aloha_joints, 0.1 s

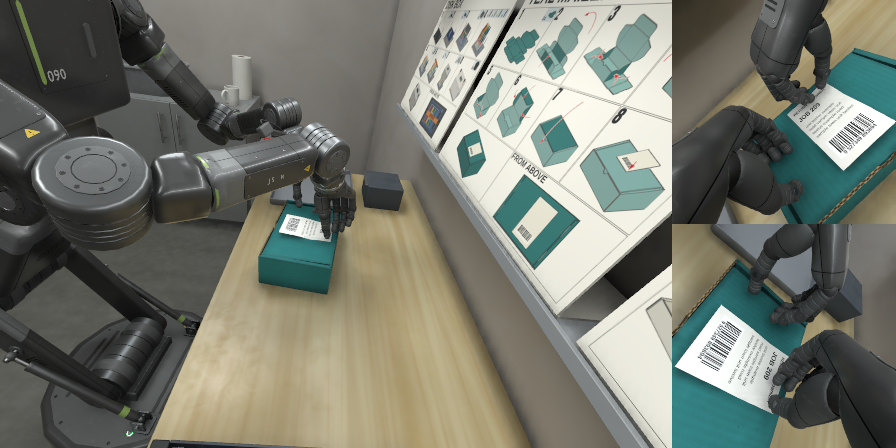R joints 65 15 -69 69 73 -64 -40, 546 3 911, 15 -14 -98, 13 98 -12, 10, tips 15 34 125, 21 59 126, 4 60 125, -12 60 121, -27 62 109. L joints 30 25 -34 105 33 -74 26, 487 99 907, -3 -17 -98, -95 30 -3, 29, tips 15 -24 124, 21 -69 125, 4 -68 124, -13 -70 122, -28 -72 109. Torso joints 360. Base. Camera 553 -571 1303, 1 84 -55, 99 8 13
[0.519, 0.442, -0.587, 1.832, 0.569, -1.299, 0.446, 0.31, 0.015, -0.024, 0.124, 0.021, -0.069, 0.125, 0.004, -0.068, 0.124, -0.013, -0.070, 0.122, -0.028, -0.072, 0.109, 1.132, 0.257, -1.202, 1.196, 1.275, -1.115, -0.694, 0.10, 0.015, 0.034, 0.125, 0.021, 0.059, 0.126, 0.004, 0.060, 0.125, -0.012, 0.060, 0.121, -0.027, 0.062, 0.109, 0.360, 0.000, 0.000, 0.000]

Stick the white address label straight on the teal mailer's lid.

[0.517, 0.442, -0.589, 1.824, 0.572, -1.299, 0.445, 0.33, 0.015, -0.024, 0.125, 0.021, -0.069, 0.125, 0.004, -0.072, 0.127, -0.013, -0.070, 0.122, -0.027, -0.072, 0.109, 1.127, 0.248, -1.208, 1.178, 1.270, -1.109, -0.700, 0.20, 0.015, 0.035, 0.125, 0.022, 0.079, 0.128, 0.004, 0.060, 0.125, -0.012, 0.060, 0.121, -0.027, 0.062, 0.109, 0.359, 0.000, 0.000, 0.000]
